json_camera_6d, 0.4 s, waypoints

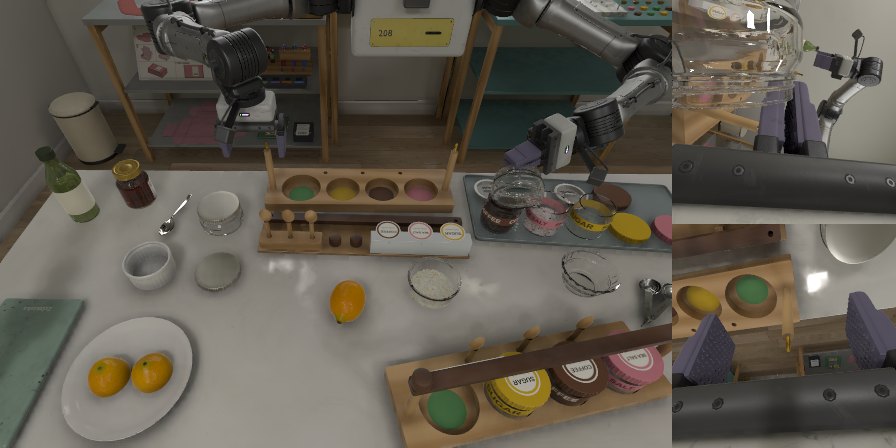R -156 -148 751, 0 68 74, -100 0 1, 94. L 341 -120 745, -91 42 0, -28 -62 -73, 5. Base. Camera 646, -1 -68 -74
{"right": {"position": [-0.156, -0.148, 0.751], "rotation": [-0.011, 0.737, -0.676, -1.000, -0.005, 0.010], "gripper": 0.094}, "left": {"position": [0.341, -0.120, 0.745], "rotation": [0.306, 0.667, -0.679, -0.285, -0.617, -0.734], "gripper": 0.005}, "base": [0.000, 0.000, 0.000]}

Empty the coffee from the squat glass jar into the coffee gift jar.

{"right": {"position": [-0.156, -0.148, 0.751], "rotation": [-0.011, 0.737, -0.675, -1.000, -0.005, 0.011], "gripper": 0.094}, "left": {"position": [0.330, -0.095, 0.713], "rotation": [0.329, 0.872, -0.362, -0.395, -0.222, -0.892], "gripper": 0.000}, "base": [0.000, 0.000, 0.000]}
